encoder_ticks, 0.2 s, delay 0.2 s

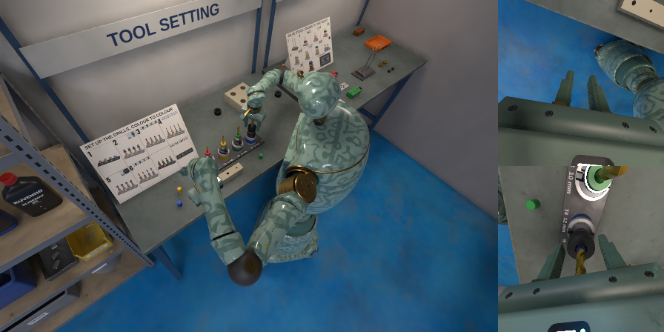R joints 79 43 -70 131 -144 132 132, 358 -156 128, 0 0 -100, 100 -8 0, 56. L joints 127 79 -98 126 154 -130 70, 353 354 242, 0 0 -100, -43 -90 0, 24. Torso joints 318. Base. Camera 133 690 1069, 14 -54 -83, -94 -34 7
2952,2532,1250,3541,413,3546,3554,56,3493,2948,931,3479,3799,566,2845,24,318,0,0,2048

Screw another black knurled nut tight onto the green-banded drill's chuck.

2991,2527,1268,3540,443,3577,3546,56,3493,2948,931,3479,3799,567,2844,24,318,0,0,2048
